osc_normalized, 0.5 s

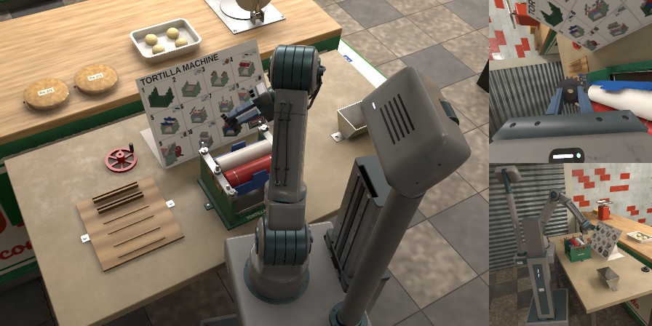R 81 -423 1069, 87 2 -49, -49 -3 -87, 27. Base. Camera 317 586 2103, -17 -62 -76, -98 21 4

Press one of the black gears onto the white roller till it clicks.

[-0.722, -0.024, -0.024, 0.143, -0.250, -0.070, 1.00, 0.000, 0.000, 0.000]
